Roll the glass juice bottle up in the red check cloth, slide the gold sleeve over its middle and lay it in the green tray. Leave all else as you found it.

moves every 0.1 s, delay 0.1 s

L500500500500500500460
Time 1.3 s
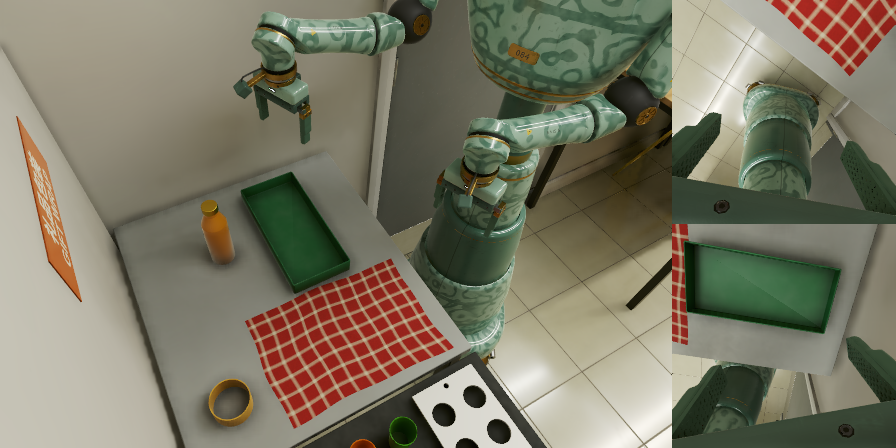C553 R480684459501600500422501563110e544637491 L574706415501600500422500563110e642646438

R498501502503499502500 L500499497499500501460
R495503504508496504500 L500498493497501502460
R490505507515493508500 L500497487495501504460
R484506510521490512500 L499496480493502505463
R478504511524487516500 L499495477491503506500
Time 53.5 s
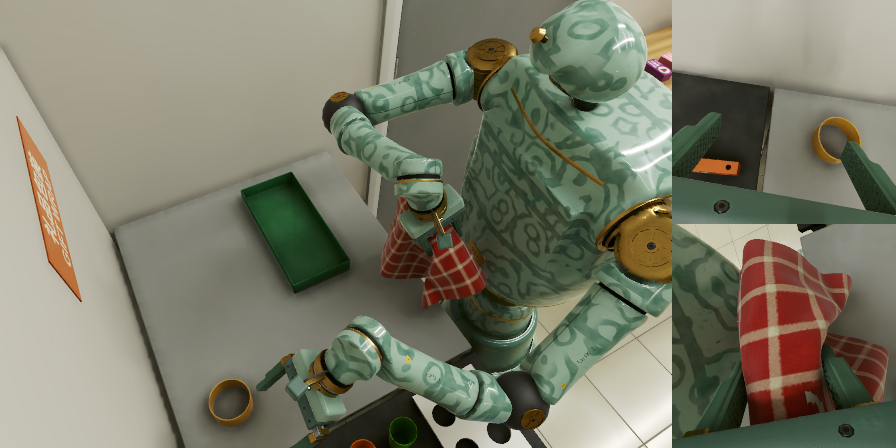C553 R561702397538592508417537458059e511671456 L482713313436571471460500591110e582704321

hold
hold
hold
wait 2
R500498500499500501500
R498500498496500506500
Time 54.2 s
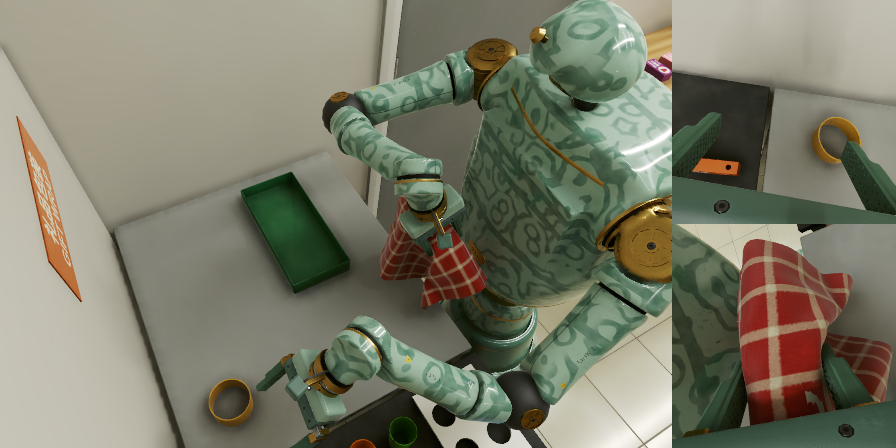C553 R561702397538592508417537458059e511671456 L482713313436571471460500591110e582704321

R496501497493500513500
R496501497492500516500
R495501496492500516500e500497496
R494503495493500514500e501502496
R493508495494500511500e502504498
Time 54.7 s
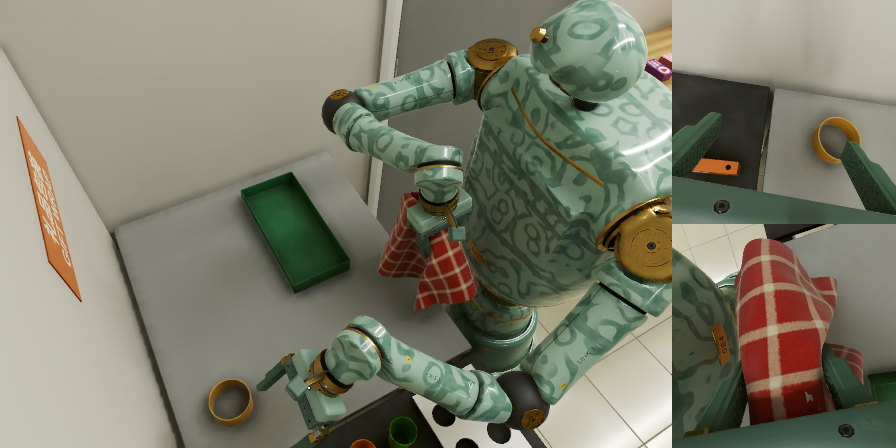C553 R559703395516599497411513455059e511669455 L482713313436571471460500591110e582704321

R491515494496500506500
R490520494499500502500
R487522493
R485522491
R483521490
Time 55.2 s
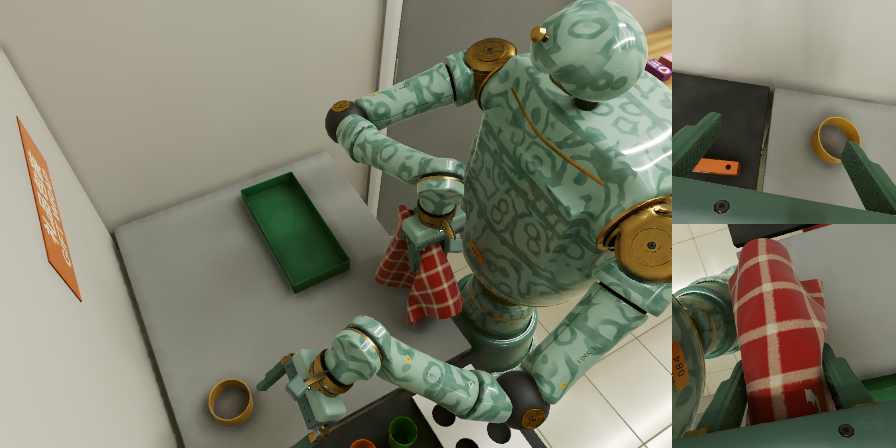C553 R553713392505599491411501455059e513677456 L482713313436571471460500591110e583704321

R481519490e509524503
R479518489e509523502
R479518488
R478518488
R478517488
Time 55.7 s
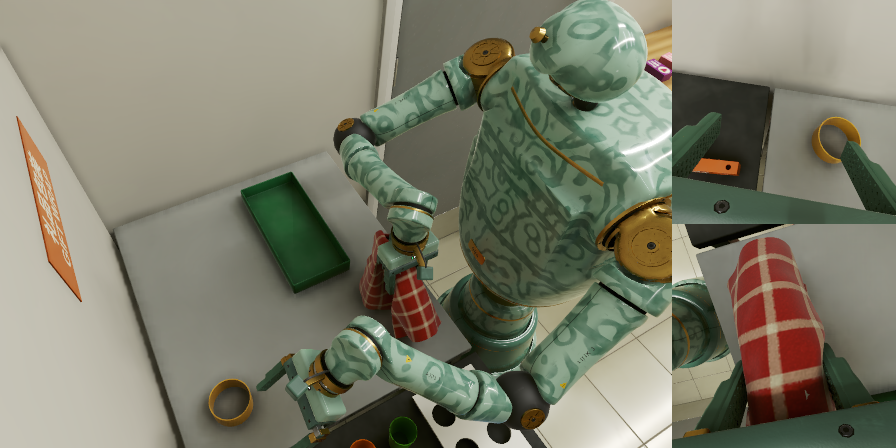C553 R542725386505599492411501455059e518689457 L482713313436571471460500591110e582704321

R479517488
R479517488
R479518487
R479518488
R480516488e511511491
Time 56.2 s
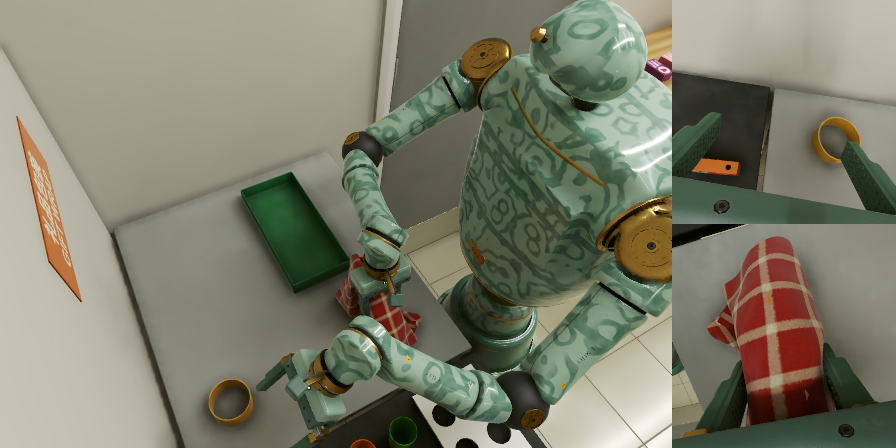C553 R530737379505600492411501455059e523696454 L482713313436571471460500591110e582704321

R481515489e510509491
R483515490
R483515491
R484514490
R484514490
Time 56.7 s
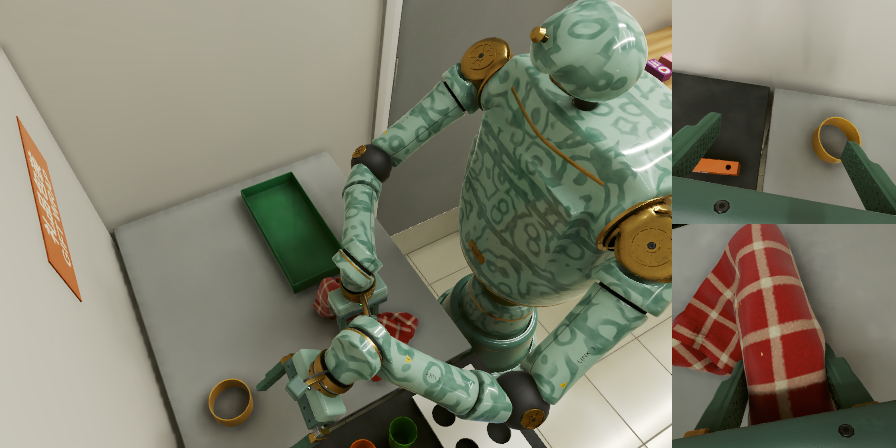C553 R519747373506599491411501455059e527700449 L482713313436571471460500591110e582704321

R486513491
R489511493
R492508495
R494506497
R497507499
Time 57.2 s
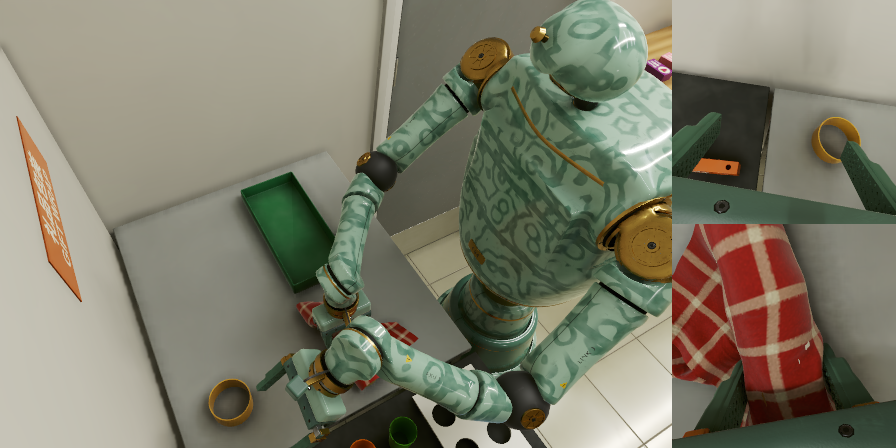C553 R512754369505599491411501455059e530700443 L482713313436571471460500591110e582704321

hold
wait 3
L500499500
hold
hold
hold
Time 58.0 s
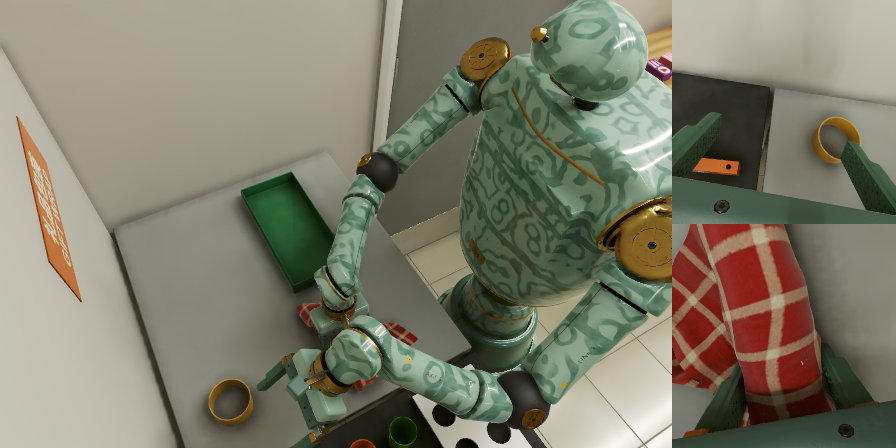C553 R511755368505599491411500455059e530700443 L482713313436571471460500591110e582704321

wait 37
R500502501500500500525 L513502507500507498460
R500501501 L525505514499515495460
R501487500 L530505517499517494460
R501471500 L531505517499518494462
R500465502 L531505517499518493500
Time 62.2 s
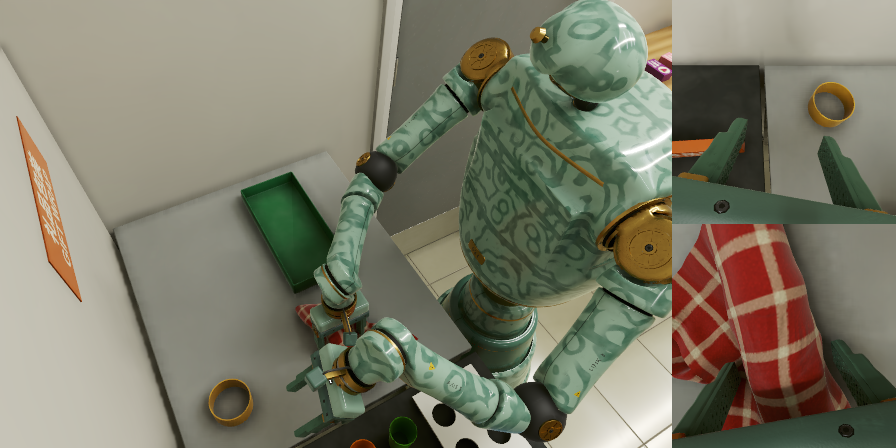C553 R511751368505599490411500455084e529699443 L492715319436575484479503598050e589707317

R500465504 L531506517499518493500
R500468514498500499500 L531506517499517494500
R499473526496500498500 L531505517499517494500
R498477537495500497500 L532505518499518493500
R498481542494500496500 L532506517499518493500
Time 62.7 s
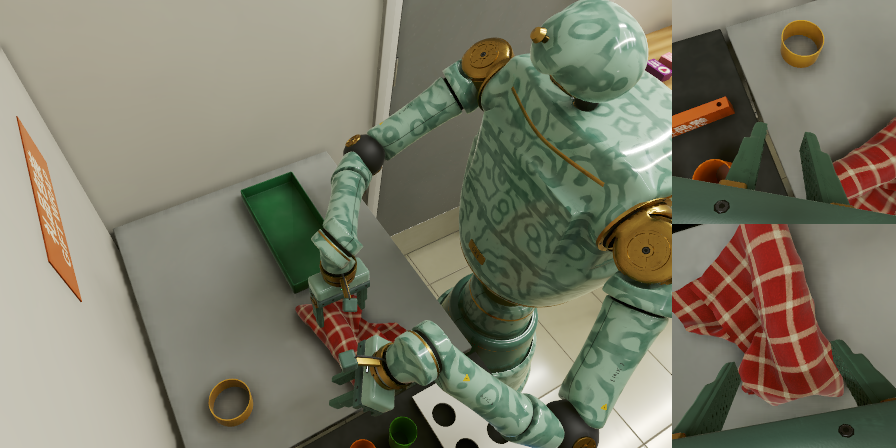C553 R511734377506599486411499455084e523695451 L509718328442582502513507599032e600708310

R498483543494500496500 L532506516499518493500
R498483544494500496500e497501548 L532505517499518493500
R498483544494500496500e501500547 L532505517499518493500
R498484541495499496500e502497544 L532505516499518493500
R499491525497499498500 L533505516499518493500
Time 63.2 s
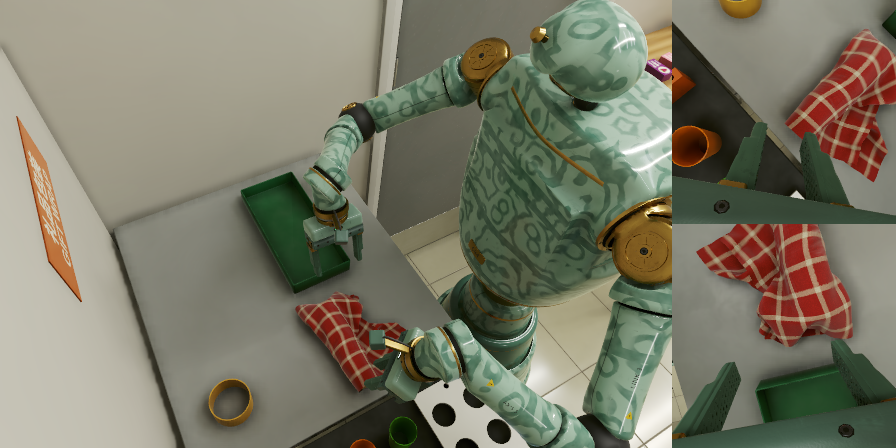C553 R509724400512596474411499455084e520695478 L526720337456588517546505589032e609705304

R500498509499500499500 L534506516499518493500
L533506514499517493500
L531505514500516494500e509495495
L519502510500511496500e505498498
L507500503e500499499
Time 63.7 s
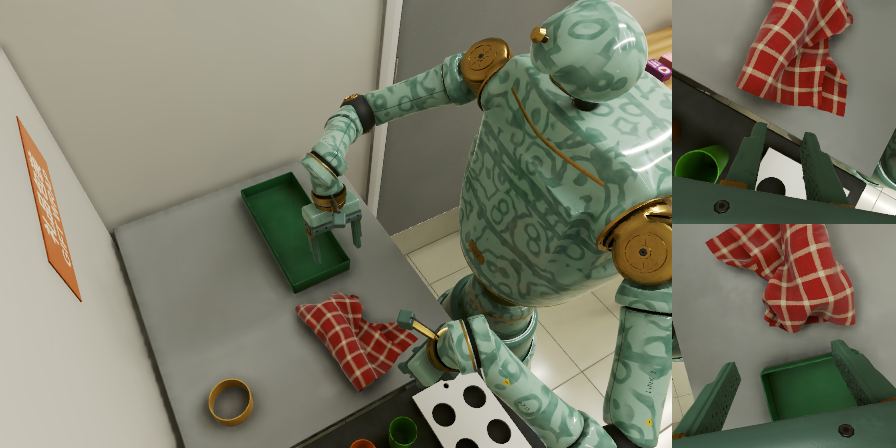C553 R509723404514595472411500455084e520694485 L543723345473592527571500570032e616702299

hold
hold
hold
hold
R509507483500500500460
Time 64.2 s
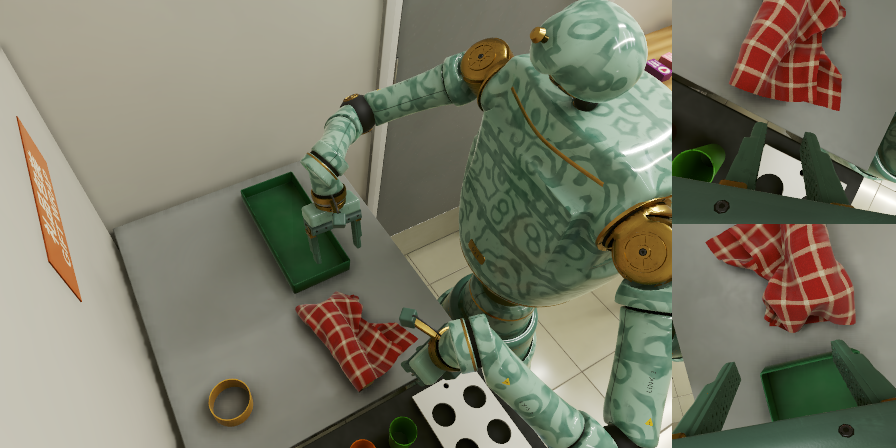C553 R509723404514595473411500455084e520694485 L544723345474593527572500569032e616702299

R517515466500500500460
R519518460500500500465
R519518460e510515463
R520518460
R519518462
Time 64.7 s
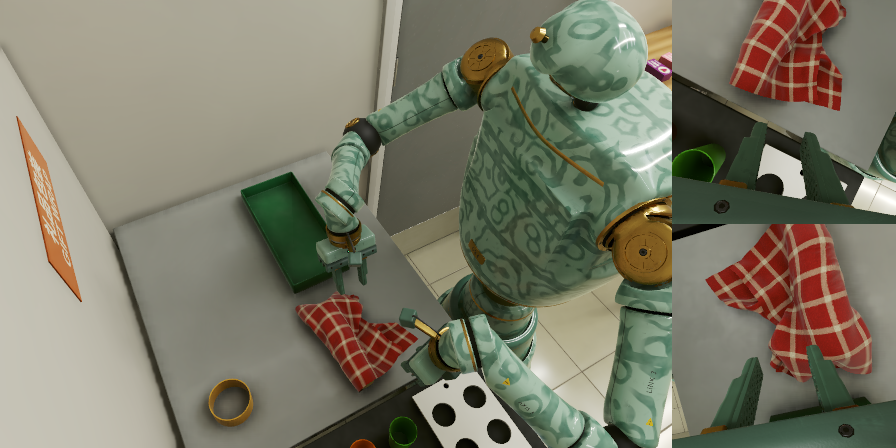C553 R518731386514595473411501455042e523700471 L544723345474593527572500569032e616702299

R514520470
R508520480
R503520489
R498517495
R491509496
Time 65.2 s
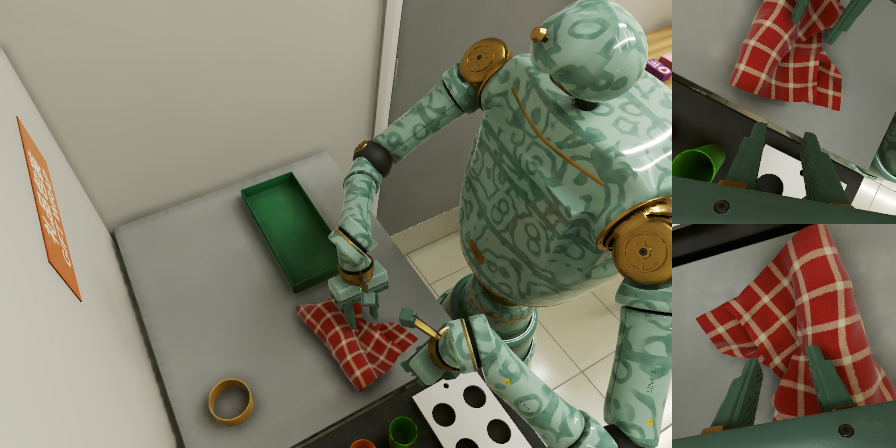C553 R523742374514595473411500455042e529705458 L544723345474593527572500569032e616702299

R486500494
R484498492
R484497492
R484497492
R484499492
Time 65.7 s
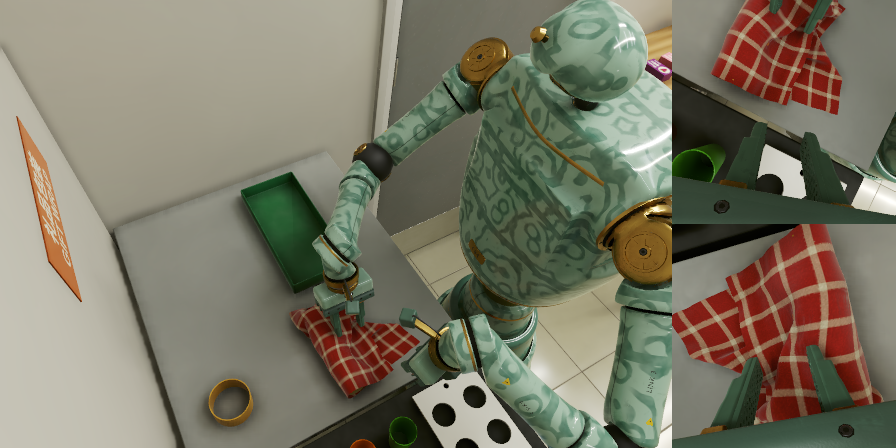C553 R515743370514595473411500455042e528703454 L544723345474593527572500569032e616702299

R484500492
R485501493
R485503493
R486504493
R488505495
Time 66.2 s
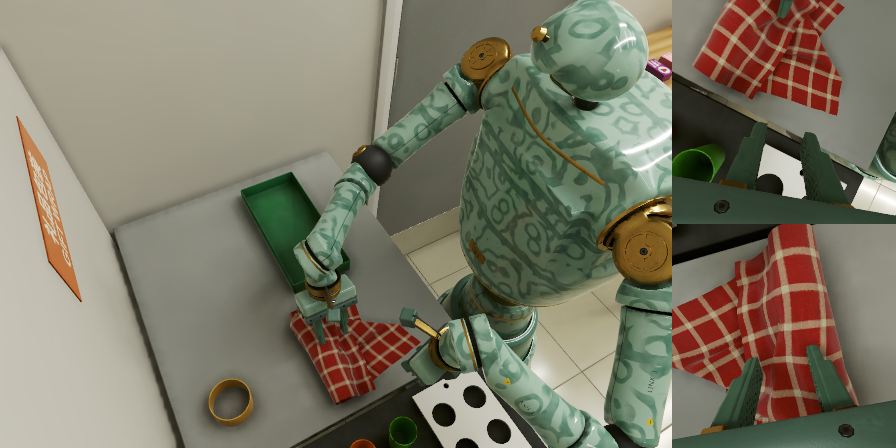C553 R506742365514595472411500455042e527699447 L544723345474593527572500569032e616702299

R490506496
R491507497
R491508497
R492508497
R493508498
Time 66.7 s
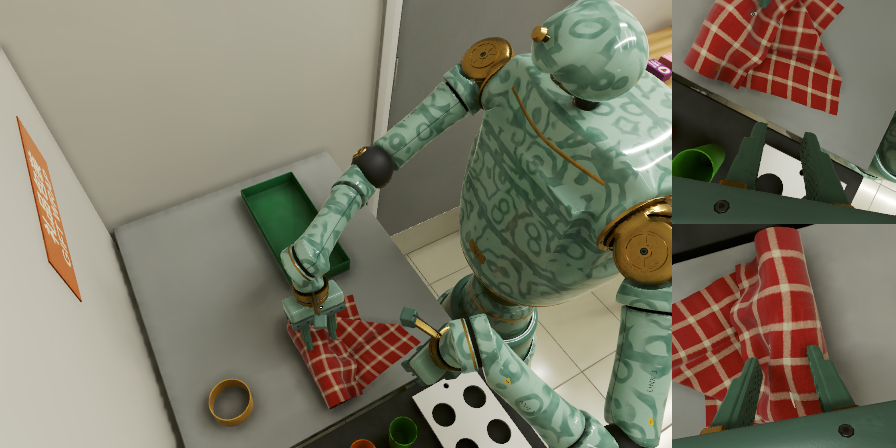C553 R500743362513595471411499455042e527695442 L544723345474593527572500569032e616702299

R496507500
R500504501
R501490500
R501478501
R504477508501505500500
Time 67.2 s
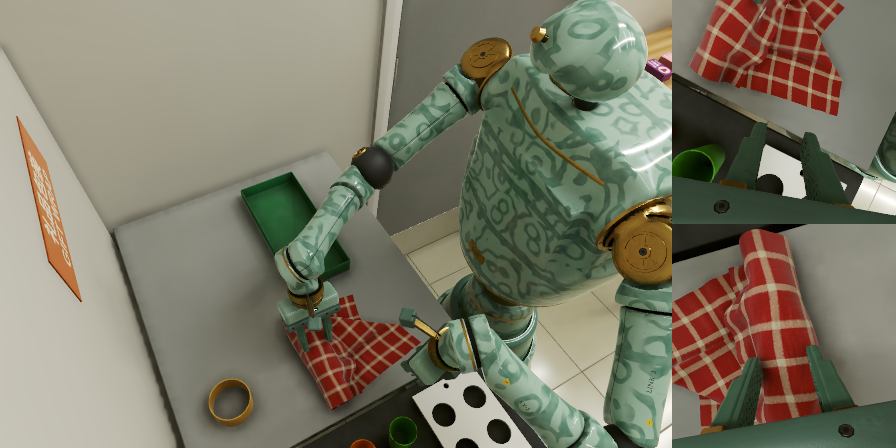C553 R499741362514595472411500455042e527693440 L544723345474593527572500569032e616702299

R509483515501511500500
R512492520501514500500e499515525
R513497523502516500500
R514499524502517499500
R515500525502517499500
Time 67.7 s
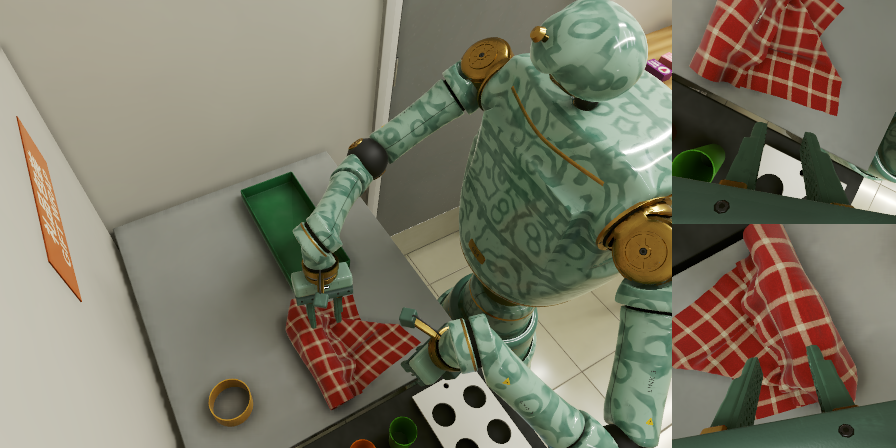C553 R504735371506596472403500477042e525697451 L544723345474593527572500569032e616702299

R515499525502517500500
R515500525502517500500
R515500525501517499500
R514500525502517499500
R514499524502517500500
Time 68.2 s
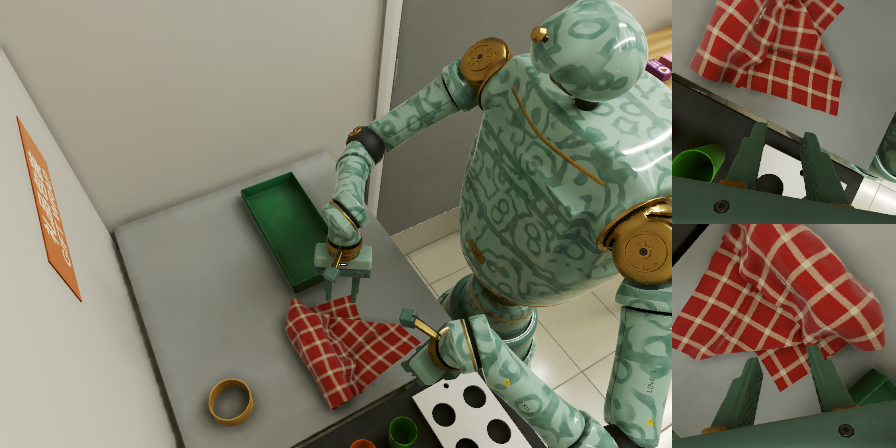C553 R512734385498597474400500510042e525702466 L544723345474593527572500569032e616702299

R514499523502516500500
R509500515501510499500
hold
L500500500
hold
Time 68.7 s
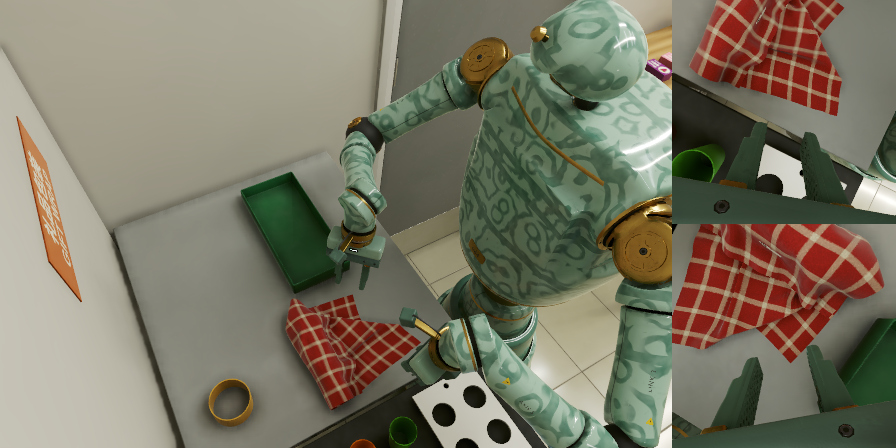C553 R516734392493597477404500528042e524702474 L544723345474593527572500569032e616702299

R501500500500500500490 L500501502500499500500
L500507510499493498500
L501515519498486496500
R500499501 L500518522497484496500
L500517522497484496500
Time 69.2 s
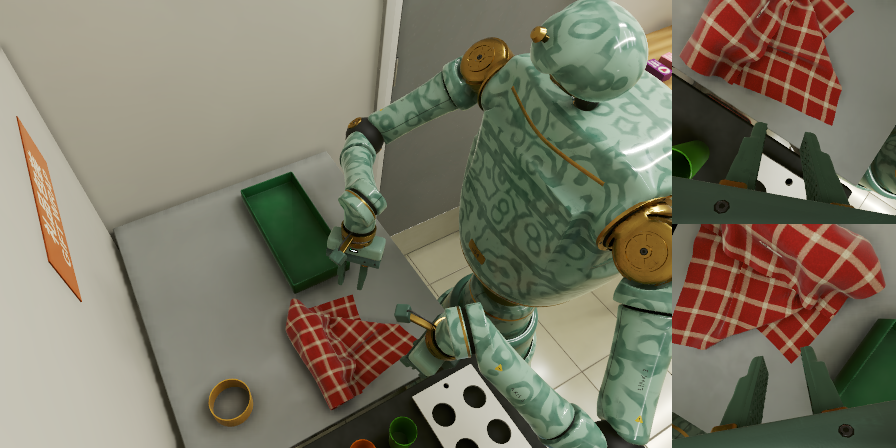C553 R516734392493597477404500528032e524702474 L544728351474594522562499579032e613704301

L501517522498484495500
R500500500 L501517522498484495500e485512517
L501517522498483496500
R500502500500501500500 L501518523498483496500
R500514496497506502500e512515501 L502517523498484496500
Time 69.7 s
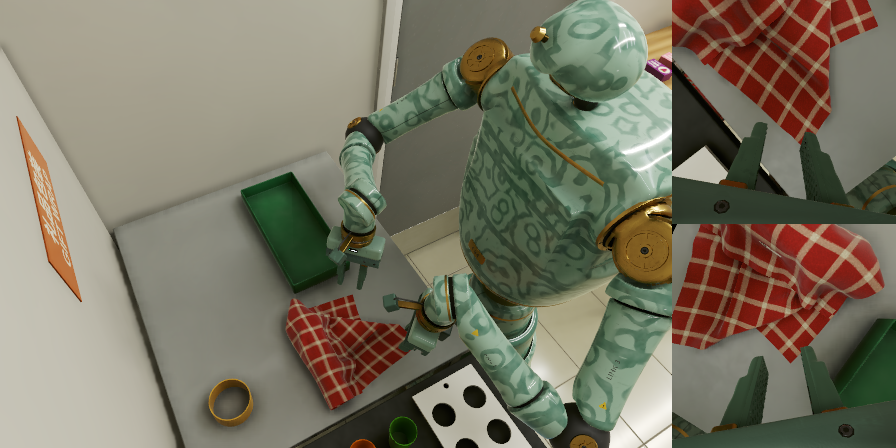C553 R516734392493597477404500528032e524702474 L544738363478597510533498594032e605709309

R500528493493512503500 L502518521498485496500
R501533493493512503500 L501521516498488496500
R501533495495508502500 L501524512499491497500
R500530498497504501500 L501525506
R500526500 L501524502500499500500
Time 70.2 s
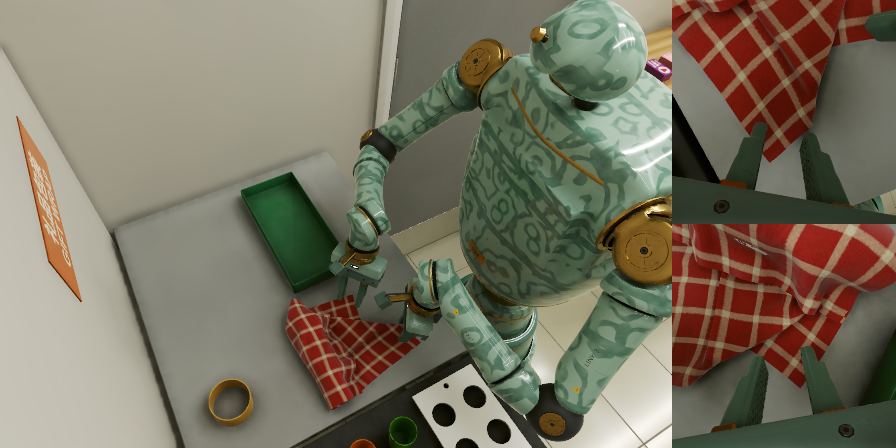C553 R516750389486594470410500543032e533712476 L544750372483599502511500599032e600715319

R501520500 L501518500
R501512500 L500511500
R500505500
hold
L500503500
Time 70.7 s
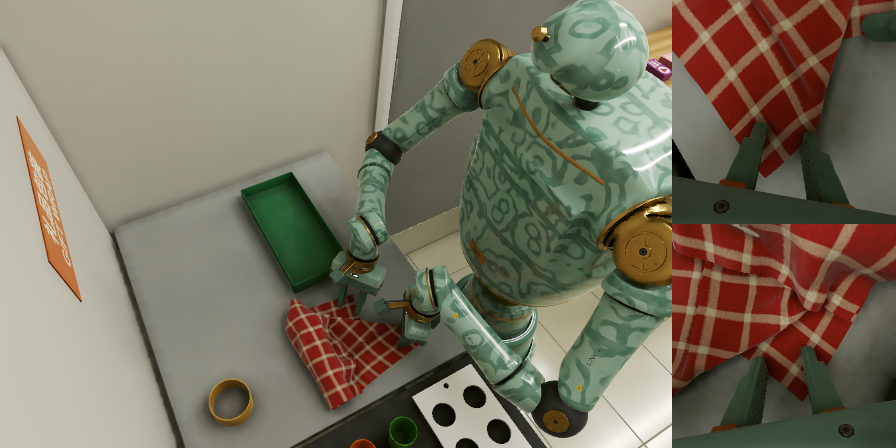C553 R516756389485594469410500544032e537714477 L544757372483599501511500599032e603717321

Le504503502
hold
hold
R500498500 L500497499
R499494500 L499492497
